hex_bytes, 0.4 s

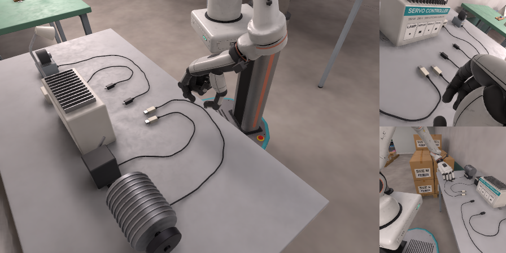R 28 516 601, -13 99 -11, -86 -5 51, 15, tips 24 41 155, 24 92 156, 9 62 105, -14 57 94, -30 56 84. Base. Camera 1457, 0 71 70, 100 0 0

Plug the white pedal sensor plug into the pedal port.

95BAB48F07D7854982E31800800800800800800800800800800800800800800800800800800
